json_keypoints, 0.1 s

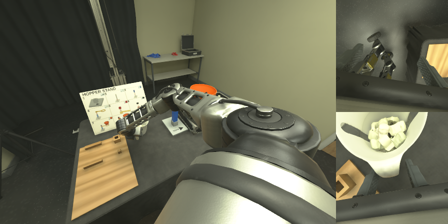R 545 -330 60, 27 -42 -86, -84 -55 0, 53. L 303 274 306, 0 0 -100, 75 -66 0, 110. Base. Camera 93 -69 616, 48 -63 -61, -80 -61 0
{"right": {"points": [512.4, -279.3, 164.2, 575.6, -310.0, 60.4, 514.9, -349.7, 60.5]}, "left": {"points": [303.1, 274.2, 426.0, 352.3, 231.6, 306.1, 254.2, 316.9, 306.0]}, "base": [0.0, 0.0, 0.000]}

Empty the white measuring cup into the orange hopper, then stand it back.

{"right": {"points": [512.1, -279.3, 164.7, 575.5, -309.9, 61.0, 514.8, -349.7, 61.0]}, "left": {"points": [303.0, 274.2, 426.0, 352.2, 231.6, 306.0, 254.1, 316.9, 305.9]}}
